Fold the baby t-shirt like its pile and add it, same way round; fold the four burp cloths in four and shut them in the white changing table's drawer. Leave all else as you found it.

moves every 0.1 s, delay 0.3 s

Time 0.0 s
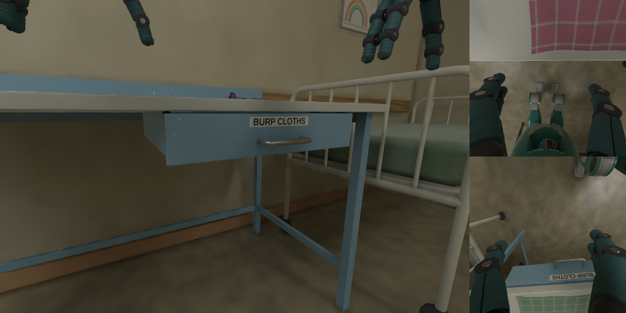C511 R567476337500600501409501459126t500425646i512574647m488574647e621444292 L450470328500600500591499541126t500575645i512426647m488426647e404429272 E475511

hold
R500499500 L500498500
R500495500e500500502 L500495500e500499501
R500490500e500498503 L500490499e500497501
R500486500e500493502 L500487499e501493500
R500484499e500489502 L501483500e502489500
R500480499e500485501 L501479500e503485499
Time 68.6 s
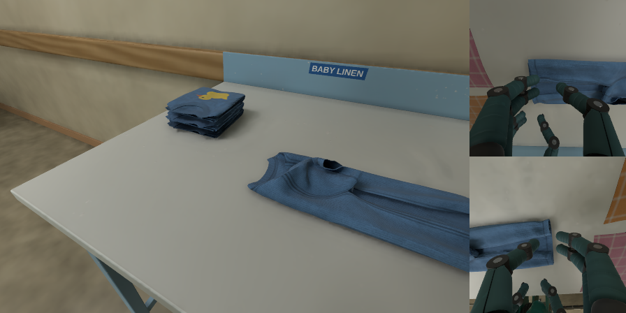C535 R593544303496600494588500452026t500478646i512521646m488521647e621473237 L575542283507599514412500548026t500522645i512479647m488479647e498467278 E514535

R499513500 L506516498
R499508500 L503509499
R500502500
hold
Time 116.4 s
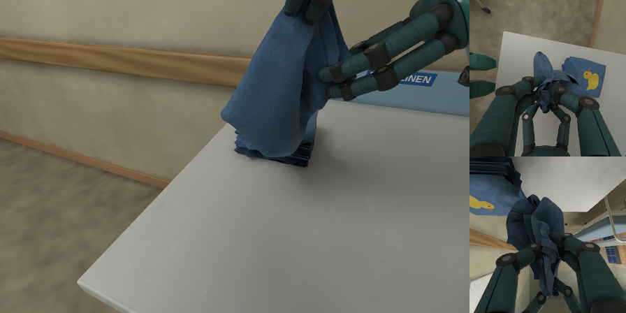C535 R529515315421558520475500403000t500495641i512508644m488509645e615488241 L518498317468594508524500597000t500505641i512491645m488491645e464438297 E514535

R500500500 B501506496
B501507496
B501508496
B502509495
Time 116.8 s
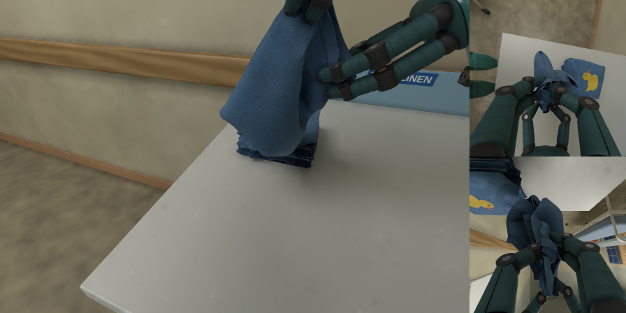C535 R529515315421558520475500403000t500495641i512508644m488509645e615488241 L518498317468594508524500597000t500505641i512491645m488491645e464438297 E514535

B502509495
B502509495
B502510494
B502510494
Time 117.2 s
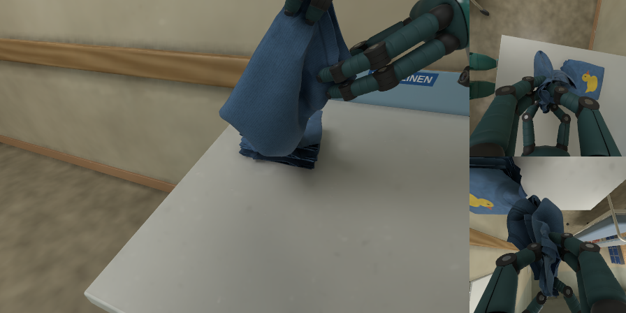C535 R529515315421558520475500403000t500495641i512508644m488509645e615488241 L518498317468594508524500597000t500505641i512491645m488491645e464438297 E514535

B501510494
B501511494
B502511494
B502510495
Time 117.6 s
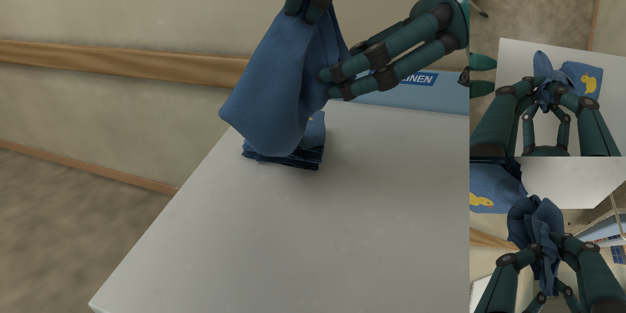C535 R529515315421558520475500403000t500495641i512508644m488509645e615488241 L518498317468594508524500597000t500505641i512491645m488491645e464438297 E514535

B502510494
B502510494
B502510494
B502510495
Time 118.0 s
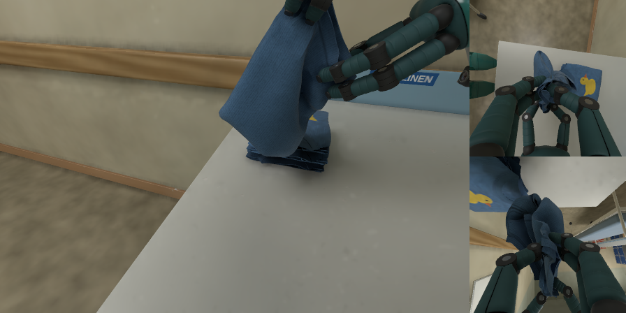C535 R529515315421558520475500403000t500495641i512508644m488509645e615488241 L518498317468595508524500597000t500505641i512491645m488491645e464438297 E514535

B501510495
B501509495
B500495504
B501487510
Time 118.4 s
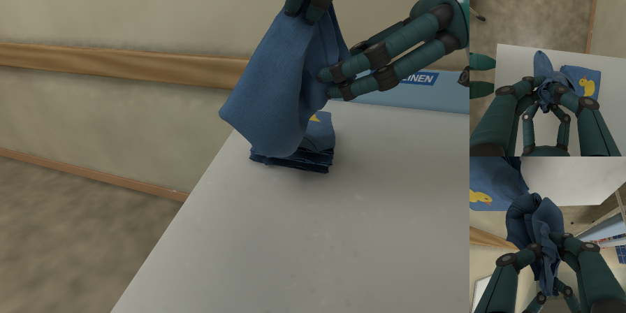C535 R529515315421558520475500403000t500495641i512508644m488509645e615488241 L518498317468595508524500597000t500505641i512491645m488491645e464438297 E514535

B500487508
hold
hold
hold
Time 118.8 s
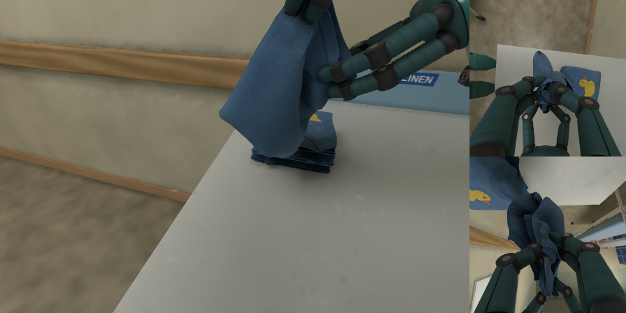C535 R529515315421558520475500403000t500495641i512508644m488509645e616488241 L518498318469595508524500597000t500505641i512491645m488491645e465438297 E514535

hold
hold
hold
hold
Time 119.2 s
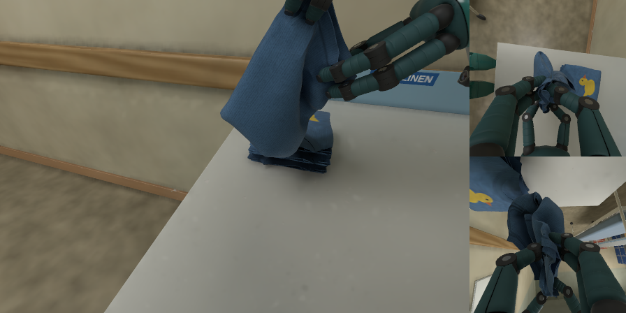C535 R529515315421558520475500403000t500495641i512508644m488509645e616488241 L518498317468595508524500597000t500505641i512491645m488491645e465438297 E514535

hold
hold
hold
hold
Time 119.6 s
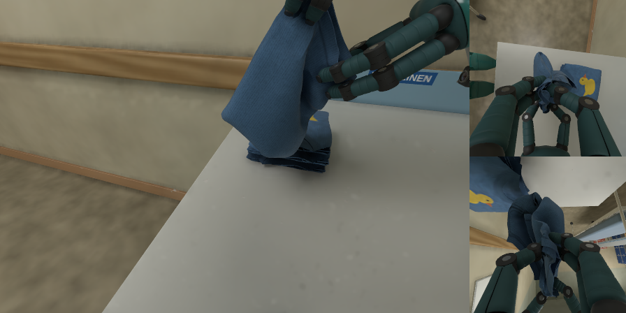C535 R529515315421558520475500403000t500495641i512508644m488509645e615488241 L518498317468595508524500597000t500505641i512491645m488491645e464438297 E514535

hold
hold
hold
hold
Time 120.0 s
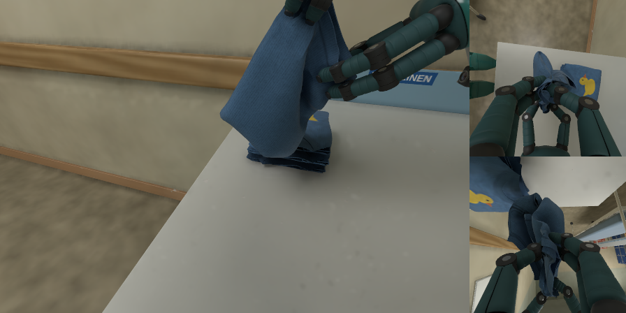C535 R529515315421558520475500403000t500495641i512508644m488509645e615488241 L518498317468595508524500597000t500505641i512491645m488491645e464438297 E514535

B500498501
B499496502
B499495503
B499495503
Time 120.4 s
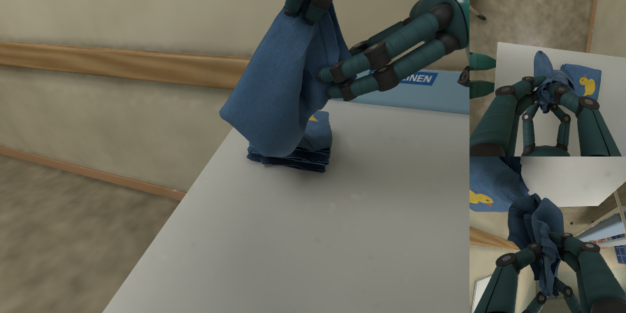C535 R529515315421558520475500403000t500495641i512508644m488509645e615488241 L518498317468595508524500597000t500505641i512491645m488491645e464438297 E514535

B500501499
E490493
E470477
E449460
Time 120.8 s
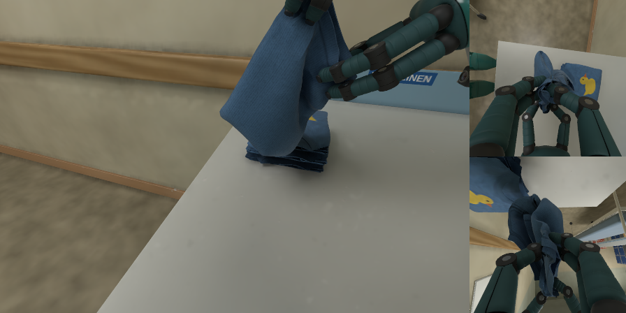C535 R529515315421558520475500403000t500495641i512508644m488509645e615488241 L518498317468594508524500597000t500505641i512491645m488491645e464438297 E514535

E443454
E457465
hold
hold
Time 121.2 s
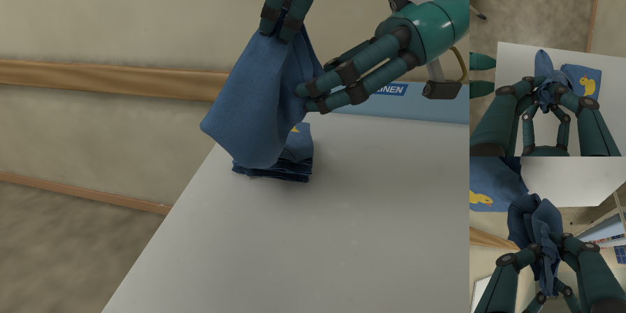C531 R520517317419558512485500401000t500495641i512508644m488509645e614490251 L509500318468595505515500599000t500505641i512491645m488491645e458440292 E509531

hold
hold
hold
hold
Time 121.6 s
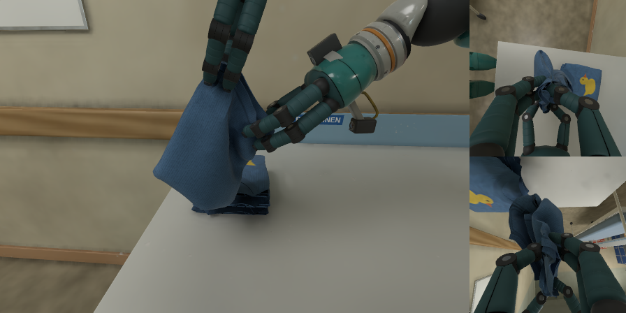C524 R507520318419558500500500400000t500495641i512508644m488509645e609492267 L496503318467595500500500600000t500505641i512491645m488491645e449443284 E500524

hold
hold
hold
hold
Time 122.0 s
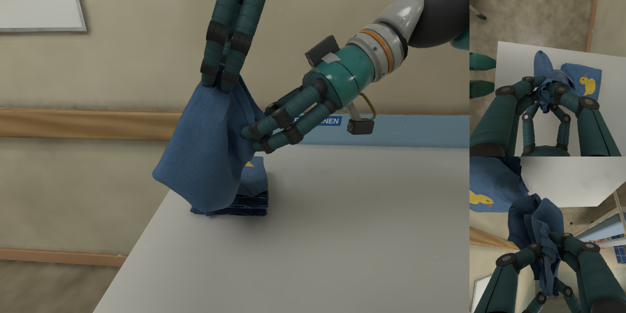C524 R506520318419558500500500400000t500495641i512508644m488509645e608492267 L495503318467595500500500600000t500505641i512491645m488491645e448443284 E500524

hold
hold
hold
hold
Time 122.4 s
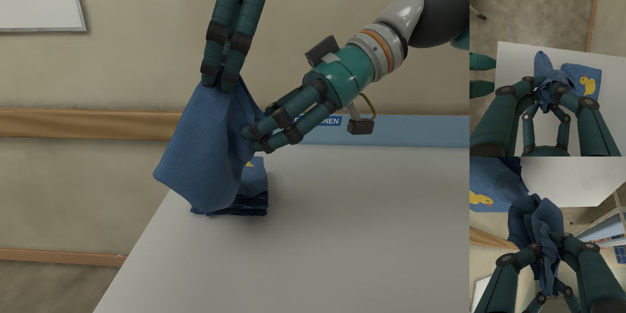C524 R506520318418558500500500400000t500495641i512508644m488509645e608492267 L495503318467595500500500600000t500505641i512491645m488491645e448443284 E500524

hold
hold
R501496501503501499500 L501495502503502499500
R502491502506503499500 L501491503505503497500
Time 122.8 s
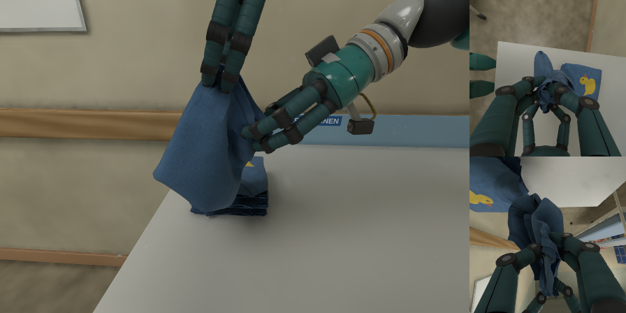C524 R506520318418558500500500400000t500495641i512508644m488509645e608492267 L495503318467595500500500600000t500505641i512491645m488491645e448443284 E500524

R503489503507504499500 L502489505506503497500
R503491504506503499500 L502491507507503497500
R504494506506503498500 L503493508507504497500
R505496508507503498500 L504495510507504497500
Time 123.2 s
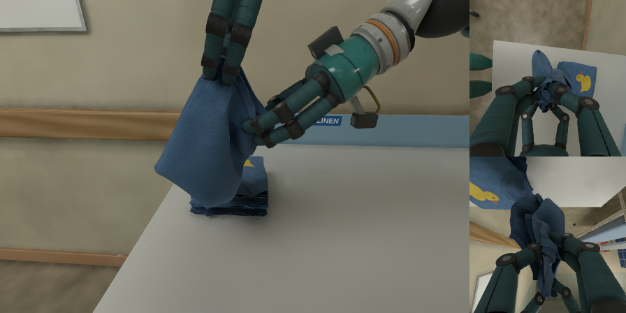C524 R507517319419559505497506400000t500495641i512508644m488509645e610491267 L496500319470595505502495600000t500505641i512491645m488491645e447441284 E500524

R506498510508502498500 L505497512507502497500
R507499513508501498500 L506499515508501497500
R509500518509501498500 L508500520509501497500
R511500523509501499500 L510501524509502496500
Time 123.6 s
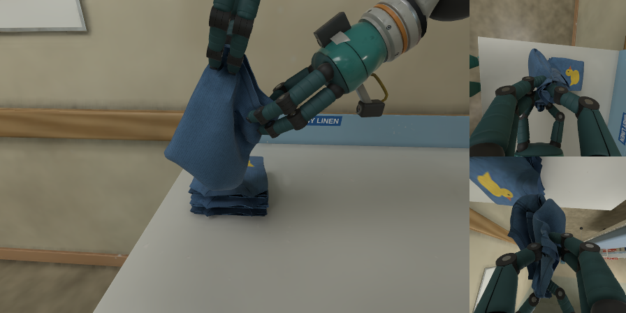C524 R509515322421560515493516401000t500495641i512508644m488509645e612488266 L497498323475595517507484599000t500505641i512491645m488491645e445438283 E500524

R513501527509500499500 L512501528509502496500
R513501530509500498500 L513501530509501497500
R514500532509501498500 L514501532509501497500
R515500534509501498500 L514500534509501497500
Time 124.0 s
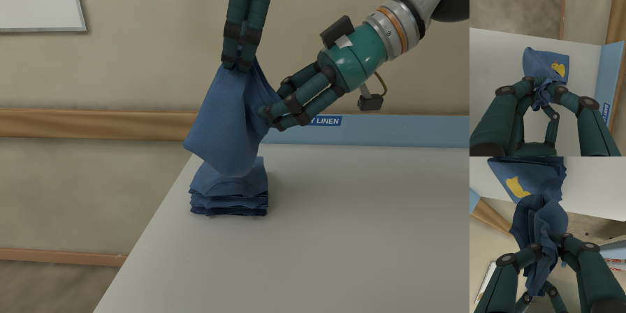C524 R513514331423559524493529405000t500495641i512508644m488509645e613488265 L501498333480593530508471596000t500505641i512491645m488491645e446439283 E500524

R514501534509501498500 L514500534509501497500
R514500534509501498500 L514501533510501497500
R513500533509501498500 L514501532510501497500
R512500531509501498500 L513501529509501496500
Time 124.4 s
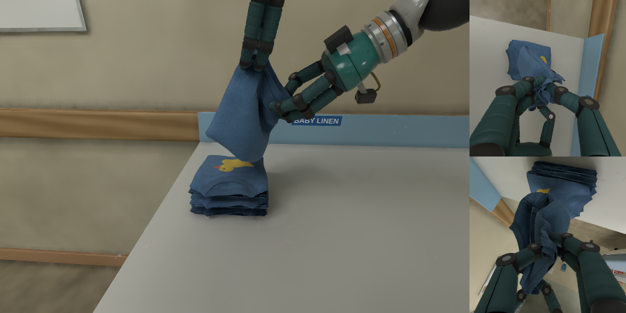C524 R520515345425558532493541409000t500495641i512508644m488509645e610489267 L507498347484590542507459591000t500505641i512491645m488491645e453442284 E500524

R511501528509501498500 L511501526509502496500
R509501524509501498500 L509502523510502497500
R506501519510500498500 L507502518510501497500
R505501515509500498500 L505502513509501497500
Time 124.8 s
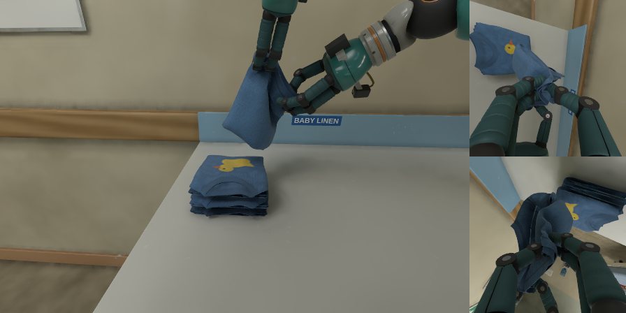C524 R526515360427555540494553416000t500495641i512508644m488509645e605490271 L513498361489584553506447585000t500505641i512491645m488491645e461447283 E500524

R503504511505501498500 L502504509505501498500
R502508508 L500507506
R501512507 L500511505
R501514506500501500500 L501513505
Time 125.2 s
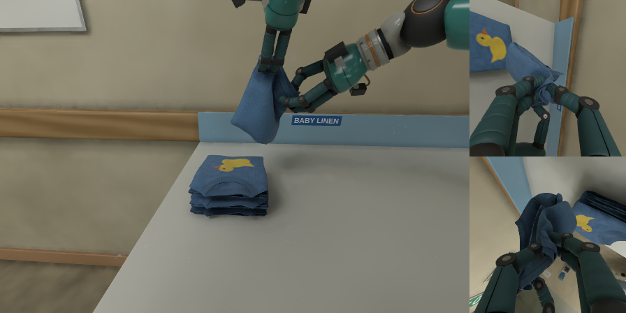C524 R528515368429552547495564423000t500495641i512508644m488509645e602491272 L516499369493576564506436577000t500505642i512491645m488491645e463450284 E500524

R501513504 L501514503
R501512502500501499500 L500513501
R499509499499502498500 L499511498499501499500
R499506496498503497500 L498509494498501498500
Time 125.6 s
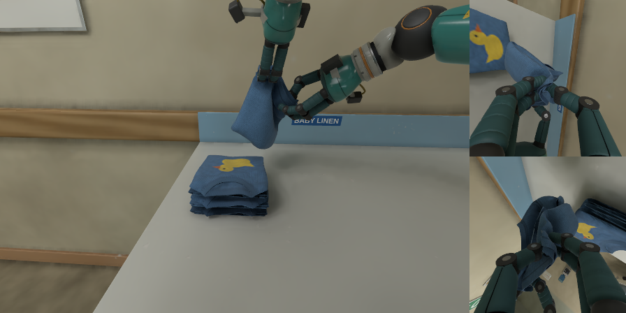C524 R529520371430552549495564423000t500495641i512508644m488509645e599493273 L516504371494576564506436577000t500505642i512491645m488491645e464454284 E500524

R499504493497503496500 L496508489497501499500
R498504490496503496500 L496508484496501499500
R497503486496503496500 L495507479496501499500
R497503482496502497500 L495507475497501499500
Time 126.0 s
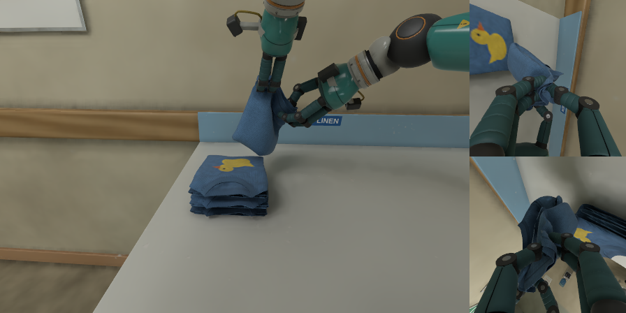C524 R529524370433555550494563422000t500495641i512508644m488509645e599494273 L515509369495578563505437578000t500505642i512491645m488491645e462455285 E500524

R497502480496502497500 L494506471497501499500
R496502479496503497500 L493504470496500499500
R497500487498502498500 L495502481
hold
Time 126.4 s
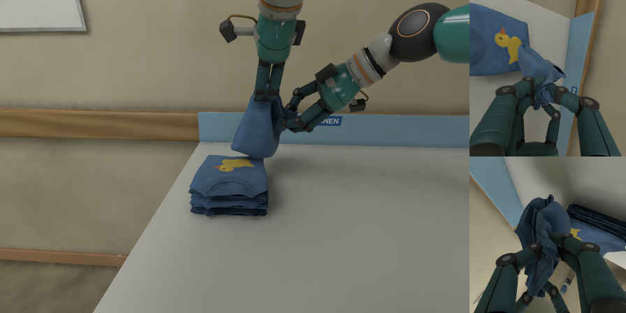C524 R528526363438562548495558419000t500495641i512508644m488509645e603491272 L514512359497581559506441581000t500505642i512491645m488491645e454453286 E500524

hold
hold
hold
hold
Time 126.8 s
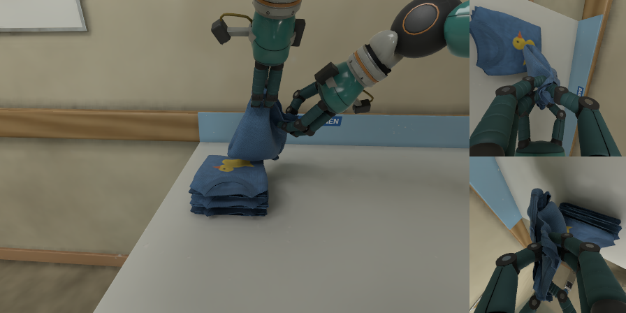C524 R527526359441564548494556418000t500495641i512508644m488509645e606489270 L512513353498582557505443582000t500505642i512491645m488491645e448451286 E500524

hold
R499500500
hold
hold
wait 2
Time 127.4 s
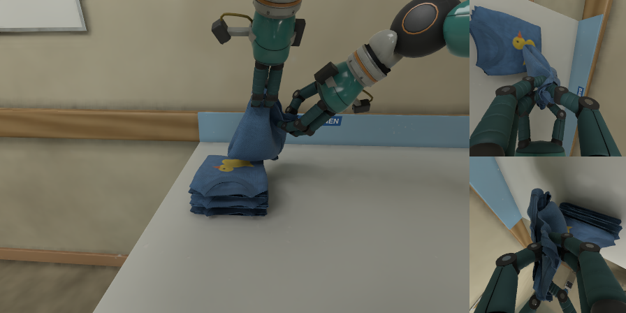C524 R526526359441564548494556418000t500495641i512508644m488509645e606489270 L512513353498582557505444582000t500505642i512491645m488491645e448451286 E500524

hold
R496497502500501498500 L495496508500501499500
R491494504500502497500 L490493515500502498500
R488493505500502496500 L487493518501502497500
R489495504500503496500 L488494517501502497500
R489495504500503496500 L489494516501502497500
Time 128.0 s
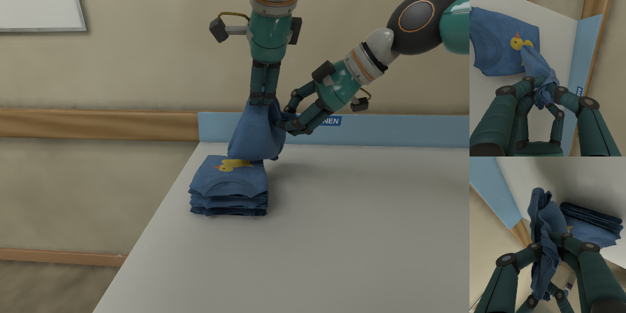C524 R525525359442565549494556418000t500495641i512508644m488509645e605488271 L510512355499582557506443582000t500505642i512491645m488491645e447451286 E500524

R489494504500502497500 L488496514500502497500
R489496503500502497500 L487498512500502497500
R488498502500503496500 L487499511501502497500
R488499502500503496500 L487499510501502498500
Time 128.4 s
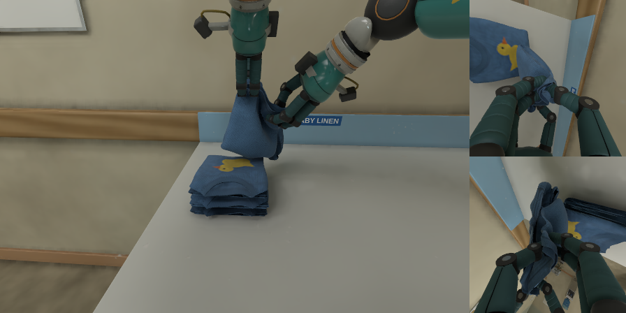C524 R520522361448568551494556418000t500495641i512508644m488509645e601485275 L505510362504582557505442582000t500505642i512491645m488491645e443452287 E500524

R488499501499503496500 L487500509500502498500
R489501501499503496500 L488502509500502498500
R489500502499503496500 L487504508500501498500
R488500502499503496500 L487505507500501497500
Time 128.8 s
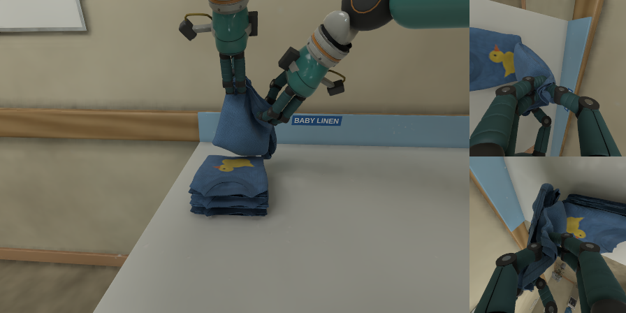C524 R515522362453571552494556418000t500495641i512509644m488509645e596483278 L500509367509581558506442581000t500505642i512491645m488491645e438453287 E500524

R488499502499503496500 L486506506500502497500
R488500501499503495500 L486507505500502498500
R489499501500502496500 L488507504500501498500
R494499500500501498500 L493505502
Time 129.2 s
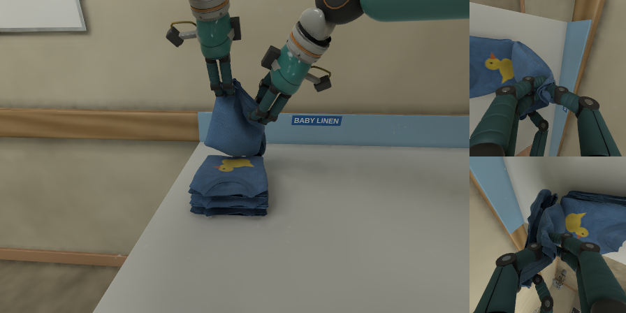C524 R510522363460575553494555417000t500495641i512509644m488509645e590481281 L494511370513581557505442581000t500505642i512491645m488491645e433455287 E500524

R498500500
hold
hold
hold
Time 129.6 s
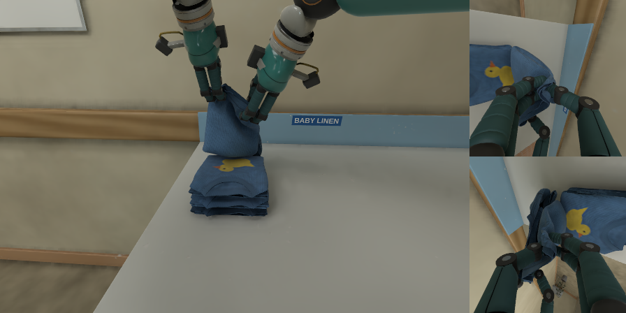C524 R506522363465577553494555417000t500495641i512509644m488509645e584480283 L490514372516581557505442581000t500505642i512491645m488491645e428457287 E500524

hold
hold
R501501500
hold
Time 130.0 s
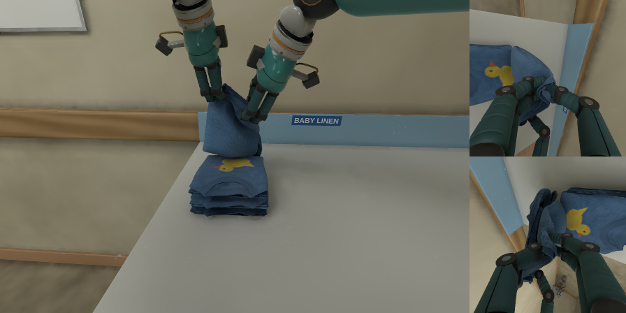C524 R506522363465577553494555417000t500495641i512509644m488509645e584480283 L490514372516581557505442581000t500505642i512491645m488491645e428457287 E500524

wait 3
L500501499
R500500496500501498500 L499504494e496496499
R500501491499503496500 L497507488499500500500
R499502489499503495500 L497509485
